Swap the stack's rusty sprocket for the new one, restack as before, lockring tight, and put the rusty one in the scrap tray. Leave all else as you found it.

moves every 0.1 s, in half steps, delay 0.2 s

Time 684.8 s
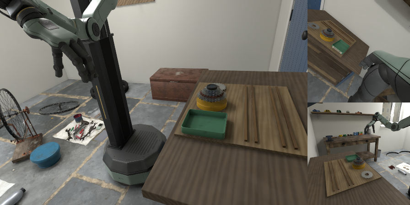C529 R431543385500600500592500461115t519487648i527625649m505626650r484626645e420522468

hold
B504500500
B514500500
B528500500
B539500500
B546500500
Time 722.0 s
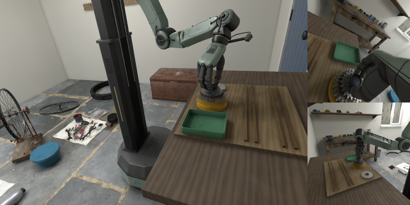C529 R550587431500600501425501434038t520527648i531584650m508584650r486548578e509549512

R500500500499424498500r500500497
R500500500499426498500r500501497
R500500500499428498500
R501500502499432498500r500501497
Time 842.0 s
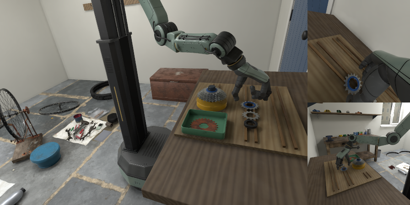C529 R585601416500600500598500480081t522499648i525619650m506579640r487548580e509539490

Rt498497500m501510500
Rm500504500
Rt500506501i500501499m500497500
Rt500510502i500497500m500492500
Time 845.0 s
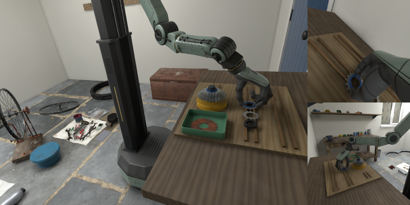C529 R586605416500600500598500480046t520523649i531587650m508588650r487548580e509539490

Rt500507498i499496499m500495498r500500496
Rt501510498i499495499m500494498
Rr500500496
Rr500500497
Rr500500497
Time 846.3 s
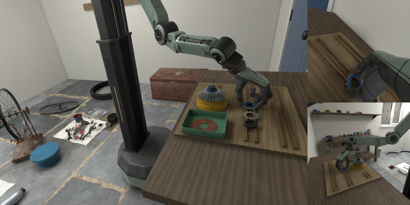C529 R586605416500600500598500480046t520523649i531587650m508588650r486550569e509539490

R488430505500490500500
R475428511500488500500
R457434518500486500500
R441448526501484502500
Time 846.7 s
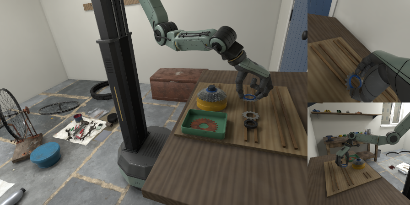C529 R584594417500600500599500484045t520523649i531587650m508587650r486551568e509539490

R423466533501484502500
R412484538501484502500
R404498539503482500500
R413506536503484500500
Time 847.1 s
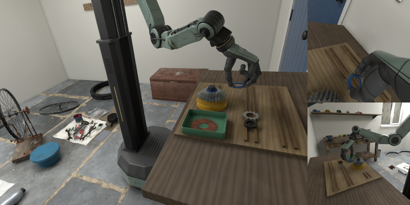C529 R572582422500600499600500495045t520523649i531587650m508587650r486552568e502543493

R429508531501490502500
R451504520501494502500
R479502510
hold
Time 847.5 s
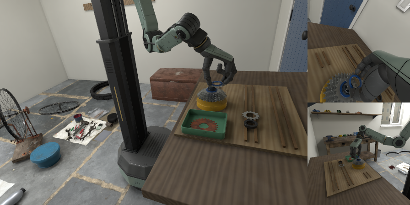C529 R553583430501600499600499506045t520523649i531587650m508587650r486552568e493549500

hold
hold
R500510500501498502500
R500520500
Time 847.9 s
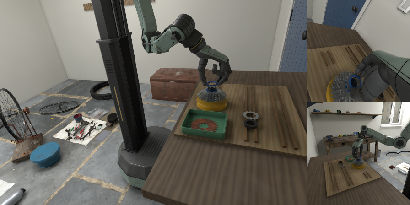C529 R551583431500600500600500507045t520523649i531587650m508587650r486552568e492550501

R502520499
R502518499
R500516500
R500514500
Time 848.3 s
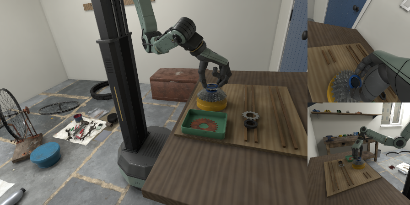C529 R551586431500600500600500508045t520523649i531587650m508587650r486552568e492549501

hold
hold
hold
Ri499492498m500491497
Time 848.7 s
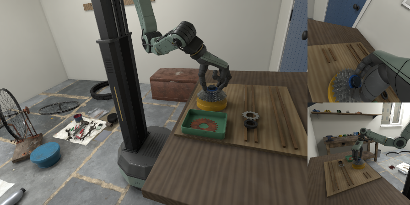C529 R551589431500600500600500508045t520522649i531587650m508587650r486552568e492550502

Rt500513498i499496499m500495498r500499502
Rt500502499i500503500m500503499r500499506
Rt499495500i500508500m500508500r500496509
Rt499494500i500509500m500508500r500498509
Rt499494500i500506500r500499506
hold
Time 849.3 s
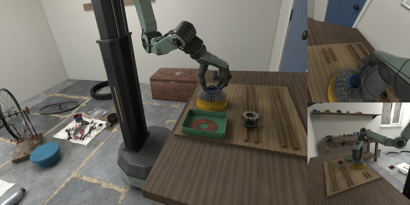C529 R551589431500600500600500508048t520523648i531590650m508590650r487549573e492550502

Rt500499500
hold
hold
R502496499
R505478493500506500500
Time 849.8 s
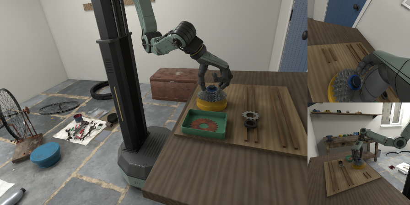C529 R551589431500600500600500508060t519517649i531595650m508595650r487548579e492550502

R514462483500512500500
R535468458500522500500
R554486434500530500500
R565496422500532500500
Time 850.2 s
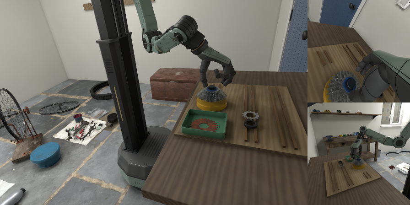C529 R553583428500600500600500501060t519517649i531595650m508595650r487548579e493549500

R568504419499532498500
R564512420497534500500
R559524427497534500500
R549546440497532500500
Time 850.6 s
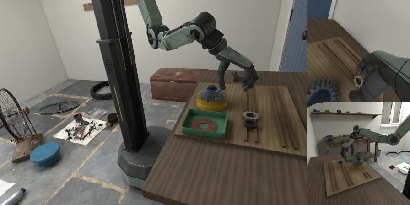C529 R567583411500600501597501477060t519517649i531595650m508595650r487548579e500542490

R535566458497530500500
R519568476496522498500
R508556491496514498500
R502532499
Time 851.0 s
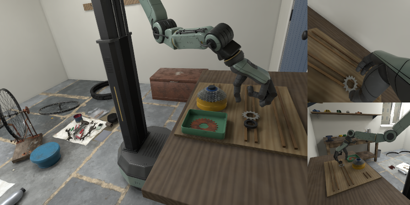C529 R577594399499600502589502455060t519517649i531596650m508596650r487548579e507535483

R498512501
hold
hold
R504508499500502500500t500502500i500498500m500498500
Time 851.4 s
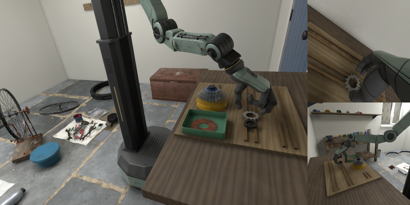C529 R577600398500600500588500452060t519517649i531596650m508596650r487548579e508535484

R506518498500504500500i500499500m500499500
R504522499t500506500i500497500m500497500r500500499
R503522500t500501500i500499500m500499500r500500501
Rt500502500i500499500m500499500
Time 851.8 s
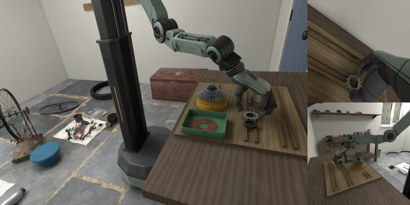C529 R578603398500600500587500450057t519518649i531594650m508594650r487548579e508535484

R500504500t501508499i500495500m500495499r500500498
Rt500501500i500499500m500499500r500500499
Rr500500501
Rt500498500i500499500m500500501
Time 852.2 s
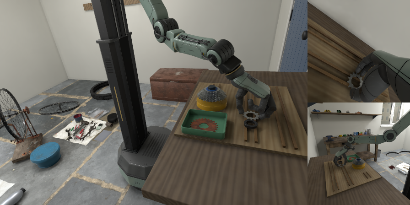C529 R578605398500600500587500450048t520524648i531591650m508591649r487548579e509535483

Rt500503500i500495500m500496500r500500501
Rt500508500i500492500m500492500
Rt500511500i500501500m500490500
Rt500501500i500499500m500499500
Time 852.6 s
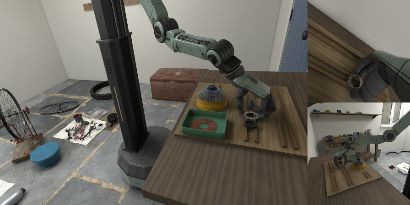C529 R578605398500600500587500450047t520523648i531589650m508589650r487548580e509535483

Rt500503499i500497500m500499499r500500498
Rt500506498i499494499m500497498r500500496
Rt501509498i499493499m500495498
Rr500500496
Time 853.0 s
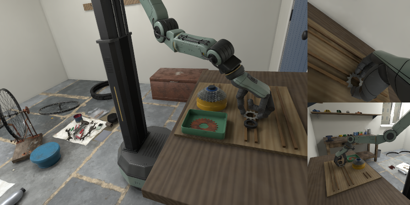C529 R578605398500600500587500450039t519528648i531587650m508585650r487548579e509535483

Rr500500497
Rr500500497
Rr500501497
hold
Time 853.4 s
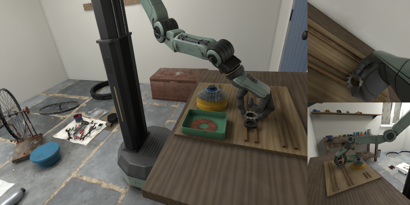C529 R578605398500600500587500450038t520528648i530585650m508585650r487548574e509535483

Rr500501497
R500500500t501515497i499493499m500492498r500501497
Rt501517496i499492498m500491497r500501497
R500484500t501513498i500494499m500493498r500501498
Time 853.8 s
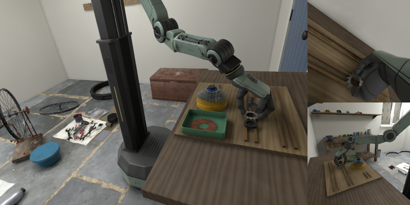C529 R578605398500600500587500450038t520528648i530585650m508585650r486550571e509535483

R500464500t501511498m500494498r500501498
R498444504r500501499
R493434511
R483432520t501513497m500493498
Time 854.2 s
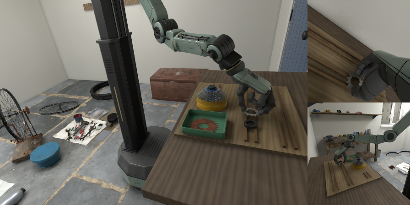C529 R578600398500600500587500450037t519528648i531585650m508585650r486551568e508535484

R475436529t501515497i499493499m500492498
R462450542t501516496i499492498m500491497
R451464554t501517496
R443482566
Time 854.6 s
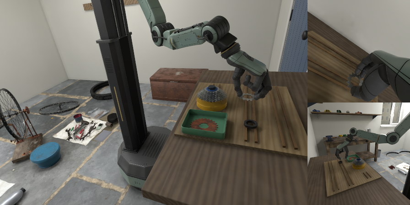C529 R574585403500600499587500450037t519528648i531584650m508585650r486551567e506540489

R438494573
R437504574
R438506573503502500500
R448506562
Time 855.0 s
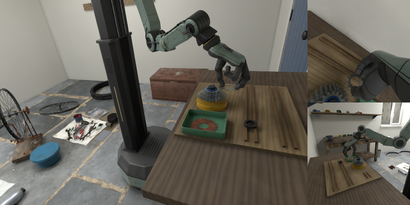C529 R561582418500600499587499450037t519528648i531584650m508585650r486551567e497549501

R459506548
R475504526
R492502509
Rt501516496m499492497
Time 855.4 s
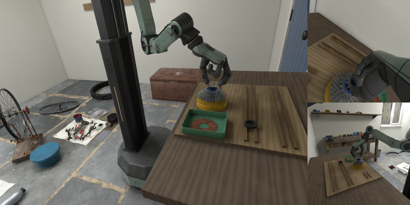C529 R551583430501600499586499449037t519528648i531584650m508585650r486551567e489555515

Rt501511498i499495499m500494498
R500500500
R498508501m500494498
R499518498500498500500
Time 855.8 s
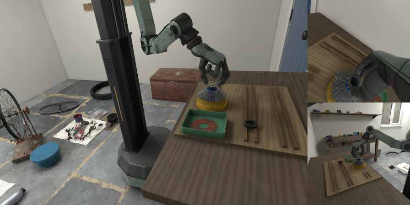C529 R550583431500600500586500449037t520528649i531584650m508585650r486551567e489555516

R499522498
R499518498
R500512500
hold
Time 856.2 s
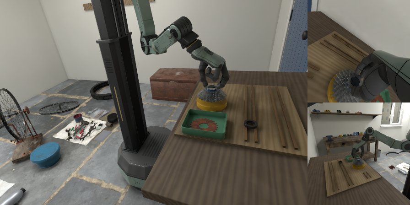C529 R550587431500600500587500450037t520528649i531584650m508585650r486551567e488555516

hold
hold
Rt501509498i499497499m500496498r500500501
Rt500501499i500502500m500501499r500498506
Rt500494500i500506500m500506500r500497509
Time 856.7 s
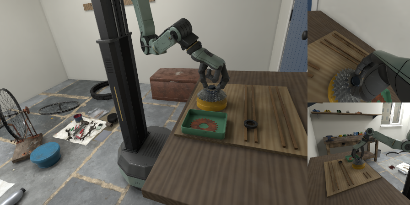C529 R550588431500600500587500450037t520528649i531584650m508585650r486551567e488555517

Rt500492500i500507500m500507500r500500508
Rr500499507
hold
hold
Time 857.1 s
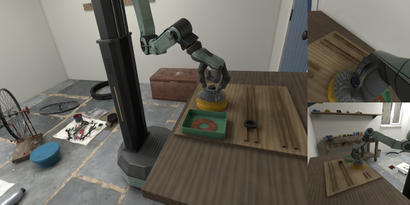C529 R550588431500600500587500450049t520522648i531591650m508591650r487550577e488555517

hold
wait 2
R503486495
R507468484500498500500
R519468458500496500500
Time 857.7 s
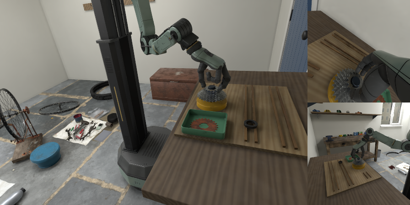C529 R550588431500600500587500450052t520520648i531592650m508592649r487548580e488555517

R532486429500496500500
R539498413500496500500
R541502408500494500500
R540502411
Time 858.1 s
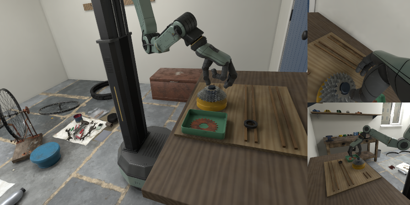C529 R554582422500600500588500452052t520520648i531592650m508592649r487548580e492551506

R537502414497496500500
R534506422497494500500
R530510430
R527516438499498498500
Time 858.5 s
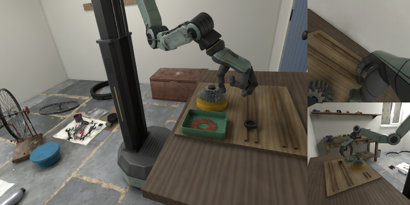C529 R563583402499600501590501455052t520520648i531592650m508592649r487548580e500541488

R521528454497498500500
R514540467497498500500
R512546474499496498500
R507546481
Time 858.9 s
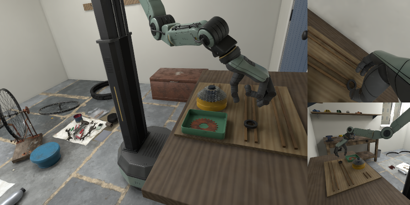C529 R569587388499600501591501458053t520520648i531592650m508592649r487548580e506529475

R504548489
R500538494497500500500
hold
hold
